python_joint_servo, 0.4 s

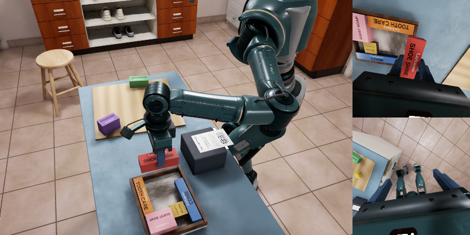R joints 122 31 -93 99 -61 99 -111, 404 -102 1166, 0 0 -100, 0 -100 0, 110. L joints 105 123 -96 96 -97 98 19, 164 652 959, 1 0 -100, 71 -70 1, 39. Torso joints 394. Base. Camera -123 1100 1560, 35 -67 -65, -88 -47 1
right.servo_j([2.130, 0.542, -1.616, 1.721, -1.057, 1.735, -1.929])
right.gripper.move(0.110)
left.servo_j([1.841, 2.139, -1.670, 1.677, -1.699, 1.707, 0.331])
left.gripper.move(0.039)
torso.move(0.394)
base.move(0.000, 0.000, 0.000)

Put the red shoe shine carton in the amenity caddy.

right.servo_j([2.130, 0.542, -1.616, 1.722, -1.057, 1.735, -1.928])
left.servo_j([1.829, 2.183, -1.710, 1.649, -1.712, 1.647, 0.319])
left.gripper.move(0.033)
